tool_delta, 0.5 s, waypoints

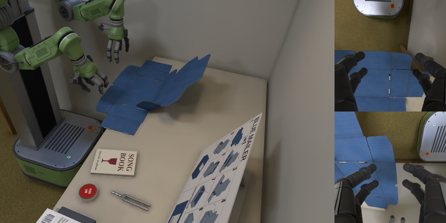R -258 723 938, 27 94 19, -91 18 37, 50, tips 19 -33 147, 18 33 147, -18 33 146, -18 -33 147. L -192 697 1177, 0 100 0, 29 0 96, 96, tips 18 56 146, 18 -56 146, -18 -56 147, -18 56 147. Base. Camera 802, 4 67 74, 100 -6 0

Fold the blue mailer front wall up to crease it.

R479508541540512482500t500500500i500500500m500500500r500501499 L413453530500500500500i500500500m500500500r500500500 B500500500
